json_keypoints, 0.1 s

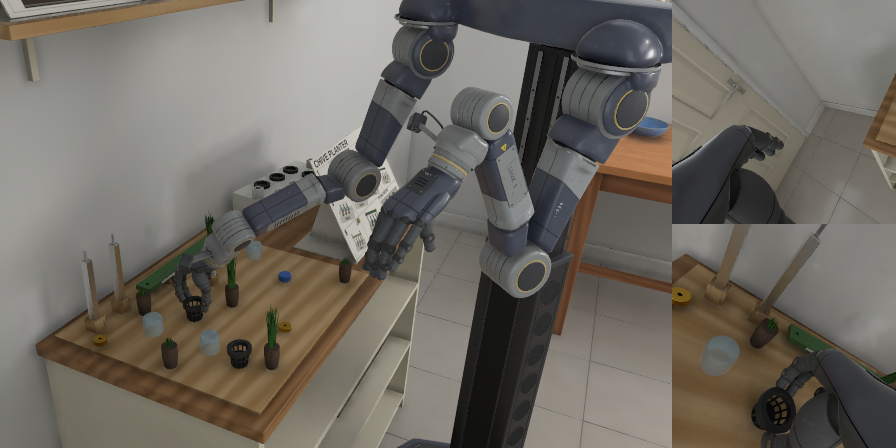R 546 -365 53, 0 0 -100, 28 -96 0, 47, tips 15 15 125, 24 78 126, 7 77 126, -10 40 66, -22 39 59. L 429 146 384, 0 0 -100, -100 0 0, 96, tips 15 12 123, 21 -106 124, 4 -106 125, -13 -107 122, -28 -104 102. Base. Camera 1003 730 835, -54 -71 -45, -81 59 5
{"right": {"points": [545.6, -364.9, 172.5, 536.2, -332.7, 52.5, 555.3, -397.4, 52.6], "thumb": [15.4, 14.7, 124.6], "index": [24.0, 77.8, 125.6], "middle": [6.6, 76.5, 125.7], "ring": [-9.9, 39.9, 66.0], "little": [-21.6, 39.4, 59.0]}, "left": {"points": [429.0, 145.6, 504.3, 370.7, 145.6, 384.4, 486.7, 145.6, 384.2], "thumb": [15.0, 12.0, 123.1], "index": [21.1, -105.7, 124.2], "middle": [4.0, -106.2, 125.3], "ring": [-12.6, -106.9, 121.5], "little": [-28.2, -104.4, 102.2]}, "base": [0.0, 0.0, 0.000]}

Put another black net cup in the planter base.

{"right": {"points": [545.6, -364.9, 172.6, 538.7, -341.0, 52.5, 552.8, -389.1, 52.6], "thumb": [15.4, 18.0, 124.6], "index": [24.0, 72.8, 125.6], "middle": [6.6, 70.5, 125.7], "little": [-21.4, 39.5, 59.1]}, "left": {"points": [429.0, 145.4, 504.3, 370.8, 145.5, 384.4, 486.8, 145.5, 384.2]}}
